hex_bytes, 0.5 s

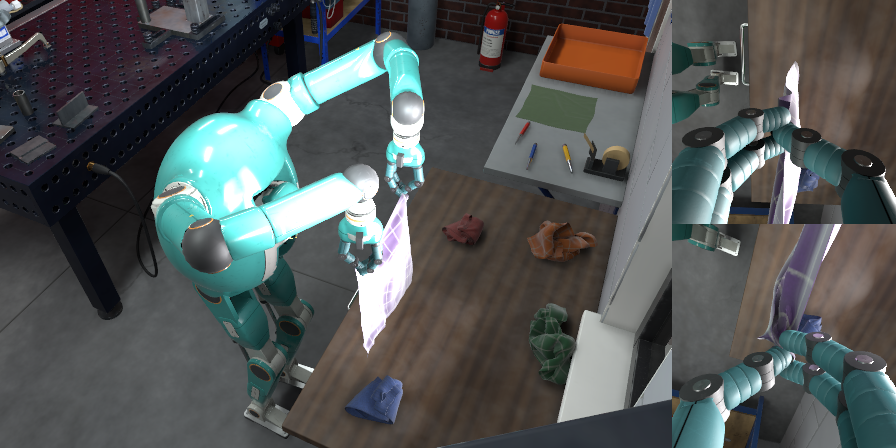R 14 942 828, 0 100 -1, 100 0 -9, 0, tips 0 -3 142, 12 5 145, -12 2 144. L 126 942 1074, 0 100 -1, 90 -1 -43, 0, tips 0 1 142, 12 -4 144, -12 -4 146. Base. Camera 2078, -3 70 71, 100 4 0

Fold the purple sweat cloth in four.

8E94A28467FB803A02FFF80080080080080080080080080081D482838800800800FFF800800800800800800800800800800800800
